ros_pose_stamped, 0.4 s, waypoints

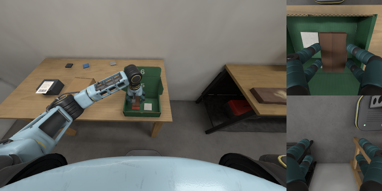R 53 -519 975, 0 0 -100, 2 100 0, 92, tips 19 -54 131, 19 54 131, -19 54 131, -19 -54 131. L 448 45 963, 0 0 -100, 4 100 0, 45, tips 18 29 130, 19 -32 131, -19 -32 131, -19 31 131. Base. Head 0 56. Camera 123 -2 1493, 56 0 -83, 0 -100 0
right_pose: {position: {x: 0.0530, y: -0.5190, z: 0.9754}, orientation: {x: -0.010, y: -1.000, z: -0.001, w: 0.001}}
right_gripper: {position: 0.0920}
right_thumb: {thumb_x: 0.0185, thumb_y: -0.0543, thumb_z: 0.1310}
right_index: {index_x: 0.0186, index_y: 0.0540, index_z: 0.1311}
right_middle: {middle_x: -0.0186, middle_y: 0.0541, middle_z: 0.1313}
right_ring: {ring_x: -0.0186, ring_y: -0.0541, ring_z: 0.1312}
left_pose: {position: {x: 0.4478, y: 0.0446, z: 0.9627}, orientation: {x: -0.019, y: -1.000, z: 0.000, w: 0.001}}
left_gripper: {position: 0.0447}
left_thumb: {thumb_x: 0.0183, thumb_y: 0.0293, thumb_z: 0.1305}
left_index: {index_x: 0.0186, index_y: -0.0316, index_z: 0.1307}
left_middle: {middle_x: -0.0186, middle_y: -0.0316, middle_z: 0.1310}
left_ring: {ring_x: -0.0186, ring_y: 0.0311, ring_z: 0.1309}
base: {forward: 0.0000, left: 0.0000, turn_left: 0.000}
head: {pan: -0.001, tilt: 0.978}

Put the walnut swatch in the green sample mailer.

right_pose: {position: {x: 0.0534, y: -0.5196, z: 0.9750}, orientation: {x: -0.010, y: -1.000, z: -0.002, w: 0.001}}
right_thumb: {thumb_x: 0.0185, thumb_y: -0.0546, thumb_z: 0.1307}
right_index: {index_x: 0.0186, index_y: 0.0546, index_z: 0.1309}
right_middle: {middle_x: -0.0186, middle_y: 0.0550, middle_z: 0.1309}
right_ring: {ring_x: -0.0186, ring_y: -0.0545, ring_z: 0.1311}
left_pose: {position: {x: 0.4475, y: 0.0452, z: 0.9154}, orientation: {x: -0.019, y: -1.000, z: 0.000, w: 0.001}}
left_gripper: {position: 0.0293}
left_thumb: {thumb_x: 0.0182, thumb_y: 0.0154, thumb_z: 0.1274}
left_index: {index_x: 0.0196, index_y: -0.0100, index_z: 0.1249}
left_middle: {middle_x: -0.0176, middle_y: -0.0107, middle_z: 0.1260}
left_ring: {ring_x: -0.0176, ring_y: 0.0119, ring_z: 0.1267}
head: {pan: -0.003, tilt: 0.976}
